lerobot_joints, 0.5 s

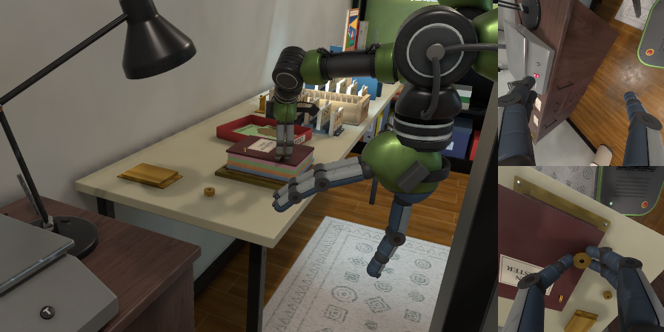R joints 26 -22 102 -36 -62 -111, 290 -368 890, 0 1 -100, -13 99 1, 17, tips 0 -18 145, 12 15 146, -12 17 146. L joints -14 -49 136 1 -91 14, 232 219 1014, 59 -1 -81, -81 0 -59, 126, tips 0 75 145, 12 -74 147, -12 -74 147. Torso joints 826. Base. Camera 306 674 1286, 6 -92 -39, -100 -8 3
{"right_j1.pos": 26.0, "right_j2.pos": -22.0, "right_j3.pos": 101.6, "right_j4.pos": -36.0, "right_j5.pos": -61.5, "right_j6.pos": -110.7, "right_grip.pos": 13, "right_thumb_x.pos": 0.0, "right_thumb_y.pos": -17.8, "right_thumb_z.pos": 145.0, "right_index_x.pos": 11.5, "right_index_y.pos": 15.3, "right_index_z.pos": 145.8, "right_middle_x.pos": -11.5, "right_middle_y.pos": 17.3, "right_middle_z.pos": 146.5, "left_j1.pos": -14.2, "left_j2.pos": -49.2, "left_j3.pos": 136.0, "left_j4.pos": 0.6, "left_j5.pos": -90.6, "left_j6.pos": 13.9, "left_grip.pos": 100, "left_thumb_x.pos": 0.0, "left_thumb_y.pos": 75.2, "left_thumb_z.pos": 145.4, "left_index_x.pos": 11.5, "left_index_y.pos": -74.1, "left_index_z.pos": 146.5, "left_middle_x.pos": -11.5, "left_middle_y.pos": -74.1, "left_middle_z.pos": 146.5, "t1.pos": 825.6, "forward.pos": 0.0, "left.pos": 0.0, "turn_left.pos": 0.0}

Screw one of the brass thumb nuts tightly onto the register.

{"right_j1.pos": 26.4, "right_j2.pos": -10.6, "right_j3.pos": 92.4, "right_j4.pos": -31.5, "right_j5.pos": -105.9, "right_j6.pos": -56.2, "right_grip.pos": 2, "right_thumb_x.pos": 0.0, "right_thumb_y.pos": -15.2, "right_thumb_z.pos": 143.9, "right_index_x.pos": 11.5, "right_index_y.pos": 13.8, "right_index_z.pos": 145.5, "right_middle_x.pos": -11.5, "right_middle_y.pos": 14.7, "right_middle_z.pos": 145.6, "left_j1.pos": -14.4, "left_j2.pos": -49.2, "left_j3.pos": 136.0, "left_j4.pos": 0.5, "left_j5.pos": -90.6, "left_j6.pos": 14.1, "left_grip.pos": 100, "left_thumb_x.pos": 0.0, "left_thumb_y.pos": 75.2, "left_thumb_z.pos": 145.4, "left_index_x.pos": 11.5, "left_index_y.pos": -74.1, "left_index_z.pos": 146.5, "left_middle_x.pos": -11.5, "left_middle_y.pos": -74.1, "left_middle_z.pos": 146.5, "t1.pos": 825.6, "forward.pos": -0.2, "left.pos": 0.0, "turn_left.pos": 0.0}
